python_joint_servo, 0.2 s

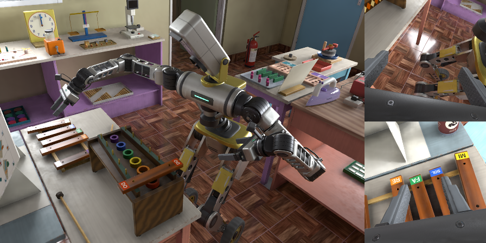R joints 88 90 -83 102 -118 55 40, 499 -533 917, 70 -26 -67, -35 -94 0, 50. L joints -9 57 41 131 -47 97 -42, 245 239 959, -1 -85 -52, -100 -1 3, 110. Torso joints 276. Base. Camera 1016 625 1599, -66 -53 -53, -64 77 4
right.servo_j([1.543, 1.572, -1.455, 1.780, -2.054, 0.967, 0.701])
right.gripper.move(0.050)
left.servo_j([-0.162, 0.994, 0.716, 2.286, -0.821, 1.695, -0.731])
left.gripper.move(0.110)
torso.move(0.276)
base.move(0.000, 0.000, 0.000)

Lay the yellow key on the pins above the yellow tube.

right.servo_j([1.483, 1.592, -1.482, 1.637, -1.982, 0.821, 0.571])
